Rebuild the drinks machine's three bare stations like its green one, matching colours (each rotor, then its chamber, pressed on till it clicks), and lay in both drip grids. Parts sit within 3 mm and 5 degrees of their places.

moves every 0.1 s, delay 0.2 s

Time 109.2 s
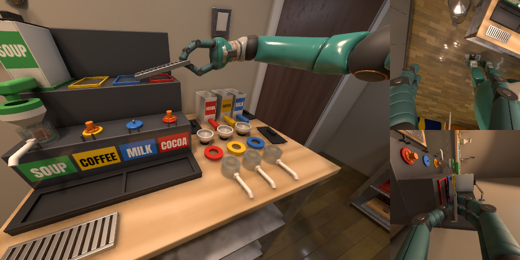C531 R495505356407514466486401495000t500493644i512508646m488508646e588500312 L409481201499600499579501561126t500575645i512426647m488426647e402438128 E462531

hold
hold
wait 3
R502494501500500499500
R504488502501500497500
R506483503502500496500
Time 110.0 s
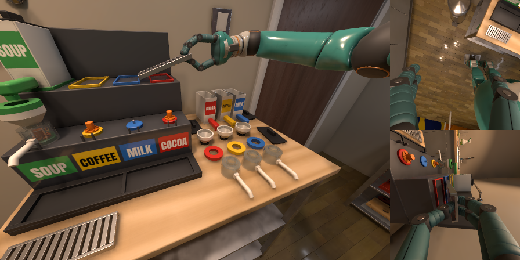C531 R495503356407515466486401495000t500493644i512508646m488508646e589499313 L409481201499600499579501561126t500575645i512426647m488426647e402438129 E462531

R506483502501500496500t500529481i500473484m500473484
R506482502501500496500
R506482502502500496500
R507481503502500496500
R507482503501500496500
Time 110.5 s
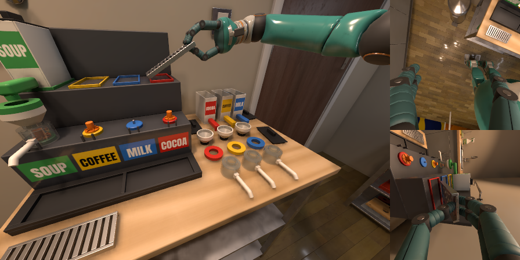C531 R498495357408522467479403492000t500493643i512508646m488508646e591492314 L409481201499600499579501561126t500575645i512426647m488426647e402438128 E462531

R506484502501500497500e504484503
R505487502501500497500
R503491501
hold
hold
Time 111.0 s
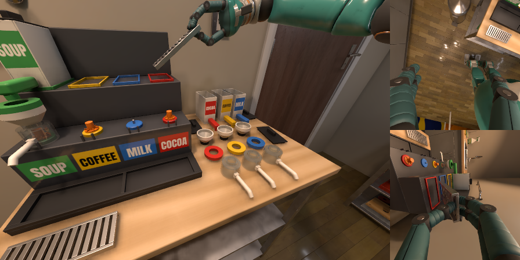C531 R502488363410530467472404490000t500493643i512508646m488508646e594486321 L410483205499600499579501562126t500575645i512426647m488426647e404439133 E462531

hold
Rt500528482i500472483m500472483
hold
hold
R502498501501500498500
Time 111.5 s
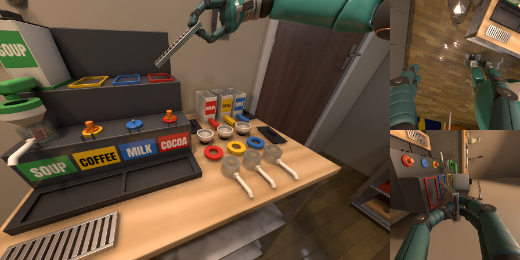C531 R502488363410530467472404490000t500493643i512508646m488508646e594486321 L410483205499600499579501562126t500575645i512426647m488426647e404439133 E462531

R505495502502501495500
R508491504503501492500
R509490504504501490500
R509490505505501489500
R508490506505500489500
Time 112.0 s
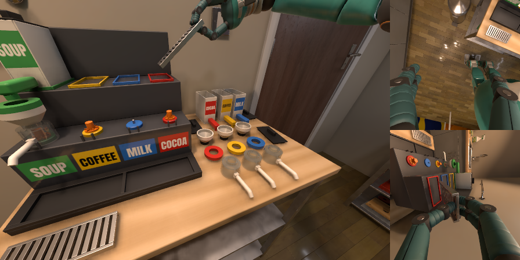C531 R505485364413538469464408487000t500493643i512508646m488508646e594480322 L410483205499600499579501562126t500575645i512426647m488426647e404439132 E462531

R507490506504500488500
R505491506504501488500
R504491506505501489500t500528483i500472482m500471482
R503492506505501489500
R502493506505500489500
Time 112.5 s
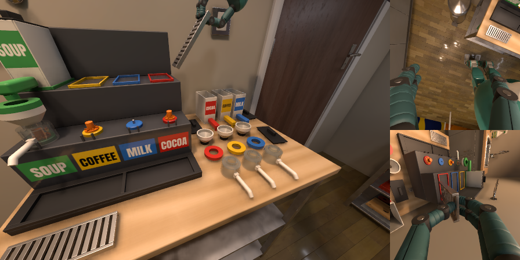C531 R508481367422557473447418481000t500493643i512508646m488508646e592472324 L410483205499600499579501562126t500575645i512426647m488426647e404439133 E462531

R501494506505500489500
R501496505504501492500
R501497503502501494500
hold
hold
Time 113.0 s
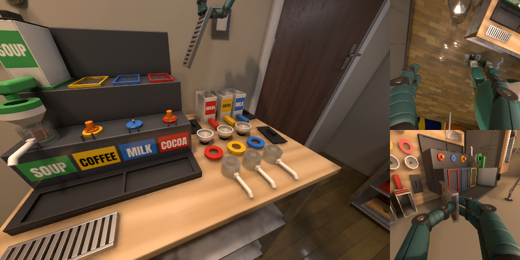C531 R510479371435573480431432475000t500493644i512508646m488508646e586465326 L410483205499600499579501562126t500575645i512426647m488426647e404439133 E462531

hold
R499504501 L500503500
R498515502499499499500t500527484i500471482e495520506 L499512501499500499500e500505502
R498526502498500499500e493538510 L498521502498500498500e502511503
R499533501498500499500e496547511 L499528502e507512501
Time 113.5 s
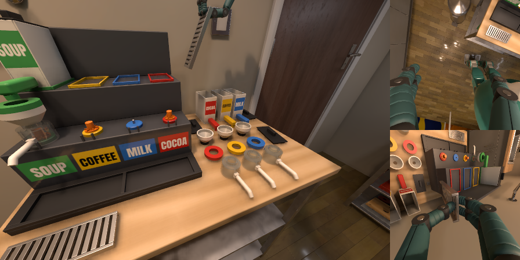C531 R510480371437575480430434474000t500493644i512508646m488508646e584467327 L410483205499600499579501562126t500575645i512426647m488426647e404440133 E462531

R501523500e499541508 L500525501e515507496
R502518499501500501500e499535506 L501522498501500501500e517506495
R502515498e498531506 L501518498501500501500e516508496
R501512499501500501500e498528505 L501515499e515510497
R500512499e496528506 L501515500501500500500e514513497
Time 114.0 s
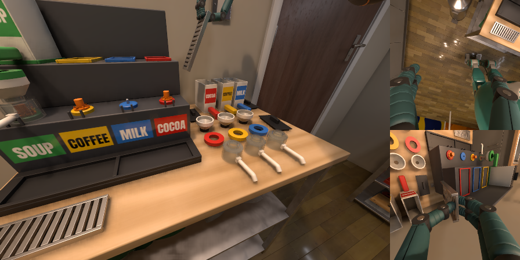C532 R509479374437575480428434477000t500493644i512508646m488508646e582471331 L406482209501600497580501560126t500575645i512426647m488426647e403429137 E462531

R501507499501500501500e494526506 L501511499501500501500e513515497
R501500498e494517504 L501504498501500501500e509509497
L500499499
R500497500 L499499500
hold
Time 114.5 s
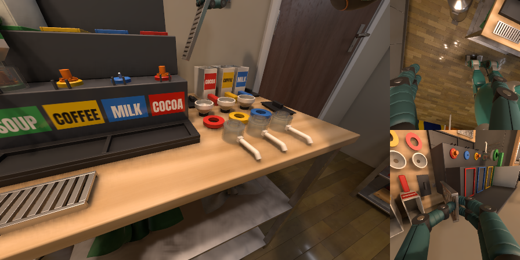C532 R510468372436575481430434475000t500493644i512508646m488508646e581470334 L410473206499600499579501561126t500575645i512426647m488426647e414420132 E462531

hold
R496504505501500499500e499496501
R493506511502500498500e496492502
R489509518503501497500e488492505
R487511523503501496500
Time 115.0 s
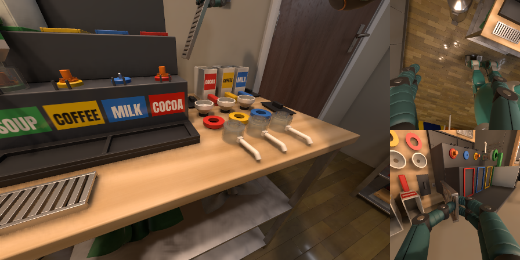C532 R509470373437576481429435474000t500493644i512508646m488508646e580468334 L409473206499600499579501561126t500575645i512426647m488426647e414421133 E462531

R485515524503501495500
R485515524503501496500
R485517523
R485519521501501500500
R485522517500501503500t500527485i500471481m500471481
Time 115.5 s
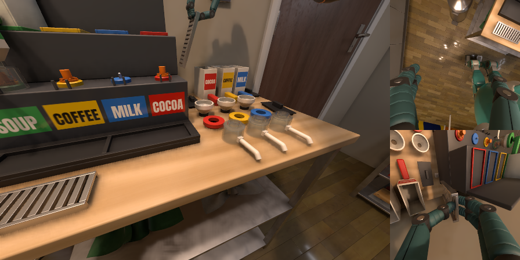C532 R502477385443581486424441472000t500493644i512508646m488508646e567466338 L409473206499600499579501561126t500575645i512426647m488426647e414421133 E462531

R485523513500501505500
R486524508499501506500
R486523504498500507500
R486522500497500508500
R486520498497500509500
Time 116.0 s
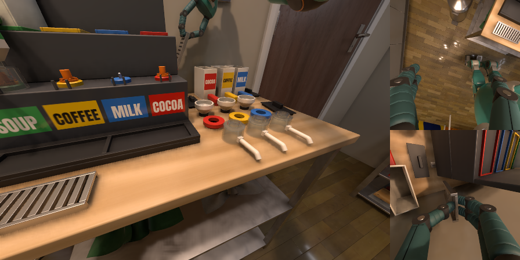C532 R494489393437576486428436474000t500492645i512508646m488508646e561472338 L409473206499600499579501561126t500575645i512426647m488426647e414421133 E462531

R488518497497501508500
R489517496497501508500
R489516496498500507500
R489515496498500507500
R490512497498500506500
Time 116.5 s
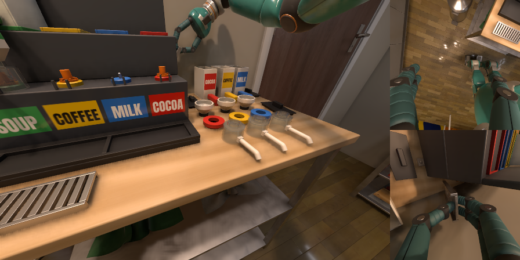C532 R487499391426565482438424478000t500492645i512507646m488507646e560482336 L409473206499600499579501561126t500575645i512426647m488426647e414421133 E462531

R493510497498500505500
R496505498
hold
hold
hold
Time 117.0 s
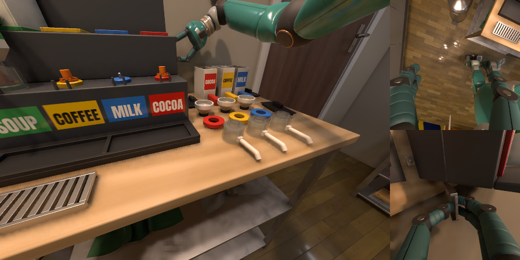C532 R483504390421559480445419480000t500492645i512507646m488507646e560486335 L409473206499600499579501561126t500575645i512426647m488426647e414421133 E462531

hold
hold
hold
R497502499499500503500
R493504498498499505500
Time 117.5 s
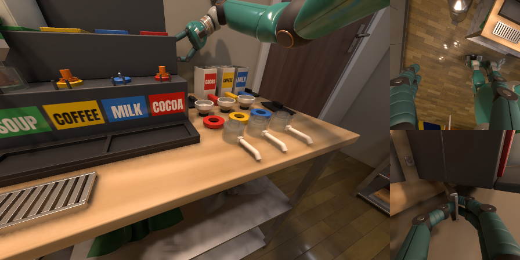C532 R483504390422559480445419480000t500492645i512507646m488507646e560486335 L409473206499600499579501561126t500575645i512426647m488426647e414421133 E462531

R490507497497499506500
R488506497497499507500
R487507496497500507500
R486507496497500507500
R485508495497499507500
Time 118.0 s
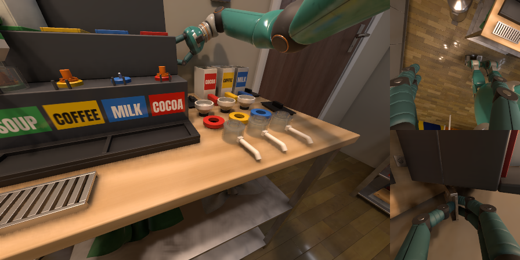C532 R478506389417550477453413483000t500492645i512507646m488507646e556490334 L409473206499600499579501561126t500575645i512426647m488426647e414421133 E462531

R484507495497499508500
R484507495497500507500
R484507495498500507500
R484506494498500506500
R484506494498500505500
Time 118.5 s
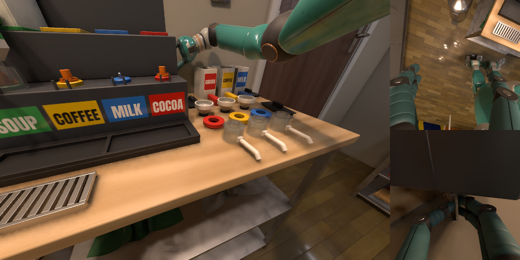C532 R470510386411538474464407487000t500492645i512507646m488507646e550495333 L409473206499600499579501561126t500575645i512426647m488426647e414421133 E462531

R486505495498500505500
R487504495498500505500
R488503495499500504500
R490503496499500503500
R494502498
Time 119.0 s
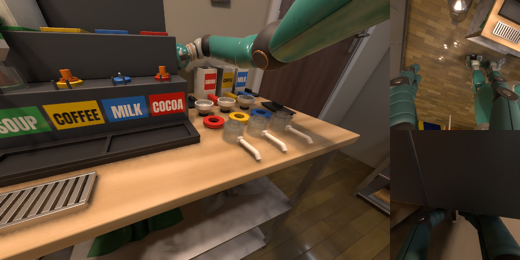C532 R462513383408528473473404490000t500492645i512507646m488507646e545498331 L409473206499600499579501561126t500575645i512426647m488426647e414421133 E462531

hold
hold
hold
hold
hold
R501499500
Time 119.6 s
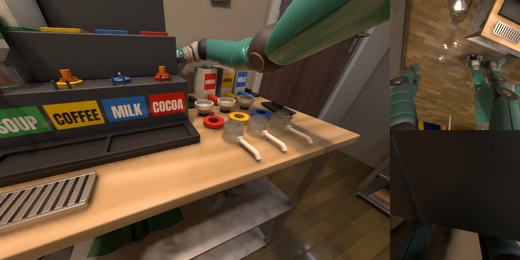C532 R460513383408527473475404491000t500492645i512507646m488507646e544499330 L409473206499600499579501561126t500575645i512426647m488426647e414421133 E462531

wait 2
R500500500
hold
R500500500
R500502500501500499500
R500505499501500498500
R500506499501500497500
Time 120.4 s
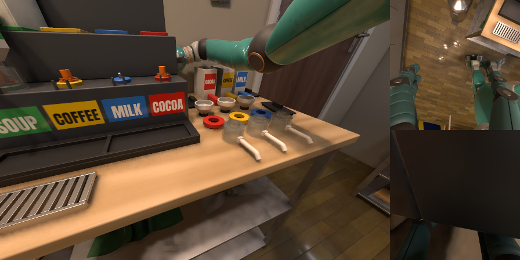C532 R460513383408527473475404491000t500492645i512507646m488507646e544499330 L409473206499600499579501561126t500575645i512426647m488426647e414421133 E462531

R500506500501500497500
R500504500501500497500
R500503500501500497500
R501503500501500497500
R502502501501500498500
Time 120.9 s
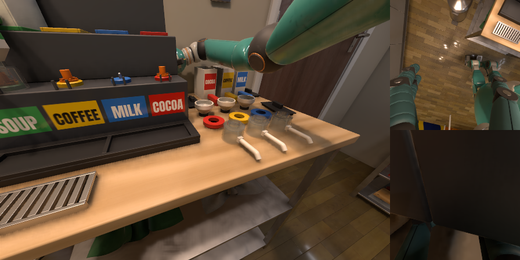C532 R460517382409533473469406489000t500492645i512507646m488507646e545498330 L409473206499600499579501561126t500575645i512426647m488426647e414421133 E462531

R504500501501500498500
R507498502501500497500t500526485i500471480m500471481
R510497503501500496500
R511496504501500497500
R512496505502500497500
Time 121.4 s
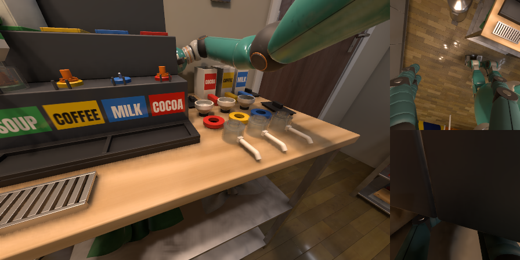C532 R462517383411539474464408487000t500492645i512507646m488507646e547497331 L409473206499600499579501561126t500575645i512426647m488426647e414421133 E462531

R512496505502500497500
R512496504501500496500
R512496503501500496500
R512495504502500497500
R513496504502500497500
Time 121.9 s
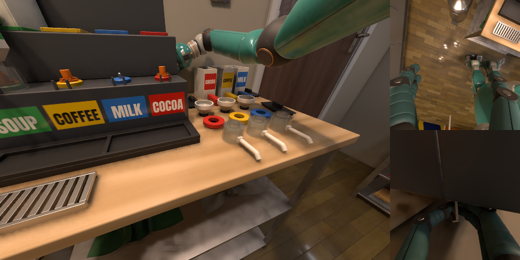C532 R468516385414545475458410485000t500492645i512507646m488507646e550495332 L409473206499600499579501561126t500575645i512426647m488426647e414421133 E462531

R512496504501500496500
R512496504501501496500
R512496504502501496500
R512496504502500496500
R512496504502500496500
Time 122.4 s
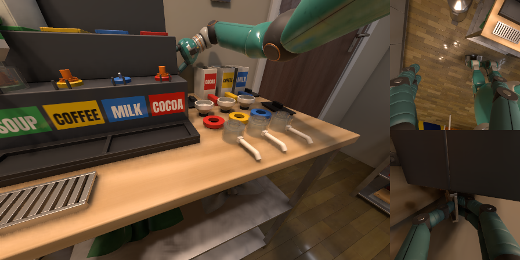C532 R475514388418552477451415482000t500492645i512507646m488507646e555492333 L409473206499600499579501561126t500575645i512426647m488426647e414421133 E462531

R512496504502500496500
R511496504501500497500
R509496503501500497500
hold
hold
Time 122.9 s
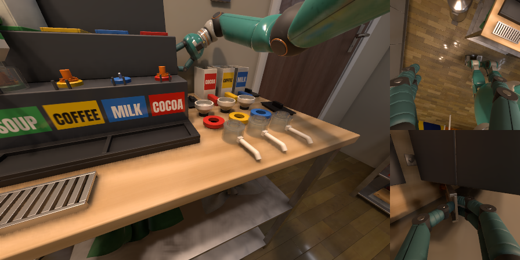C532 R481512390421558479445419480000t500492645i512507646m488507646e557490334 L409473206499600499579501561126t500575645i512426647m488426647e414421133 E462531

hold
hold
hold
hold
hold
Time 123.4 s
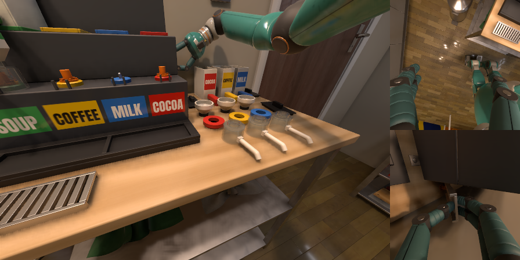C532 R482512390422560479444420479000t500492645i512507646m488507646e557489335 L409473206499600499579501561126t500575645i512426647m488426647e414421133 E462531

R503499501501501499500
R505498501501501497500
R506497502501500497500
R505497502502500497500
R506497502502500496500
R506497501501500496500
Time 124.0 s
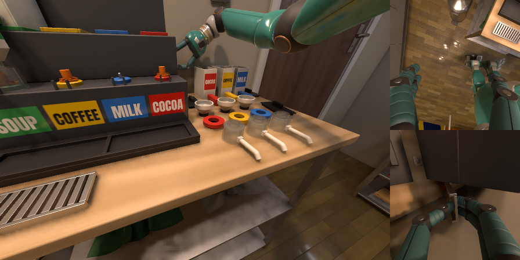C532 R484511390424562481441422479000t500492645i512507646m488507646e558488335 L409473206499600499579501561126t500575645i512426647m488426647e414421133 E462531

R506496502501500496500
R506497502502500496500
R506497502502500496500
R506498501501500496500
R507497502501500496500
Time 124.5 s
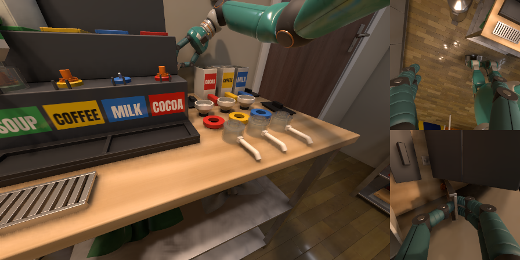C532 R487510392429569483435428476000t500492645i512507645m488507646e560485336 L409473206499600499579501561126t500575645i512426647m488426647e414421133 E462531

R508497503502500496500
R508497503502500496500
R509497503501500497500
R510497503501500497500
R511498504501500497500
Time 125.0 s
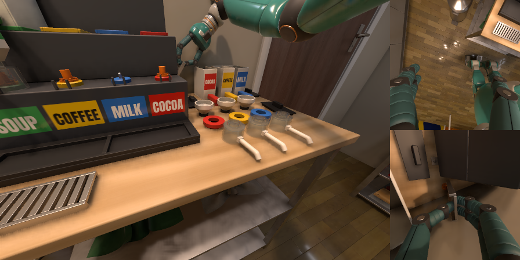C532 R491508393435574485430433474000t500492645i512507645m488507646e561482336 L409473206499600499579501561126t500575645i512426647m488426647e414421133 E462531

R510499504501500498500
R508499503
R505499501
Ri500472482m500471480
hold
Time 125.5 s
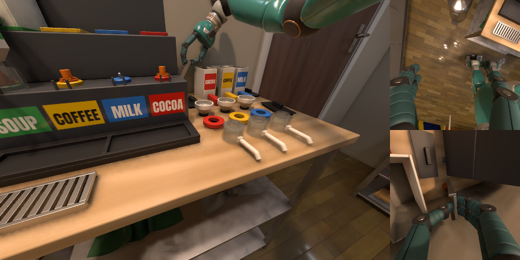C532 R496508395438577486428436474000t500492645i512507645m488507646e562481336 L409473206499600499579501561126t500575645i512426647m488426647e414421133 E462531

hold
hold
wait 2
R497494500501500498500
R495487499501500497500
R494480498502500496500
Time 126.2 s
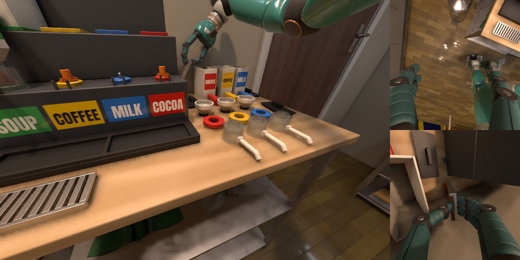C532 R497508395438577486428436474000t500492645i512507645m488507646e563481336 L409473206499600499579501561126t500575645i512426647m488426647e414421133 E462531

R494478498502500495500
R496474498502500495500
R498471498502500494500
R501468498502500493500
R502466497502500494500e494474504
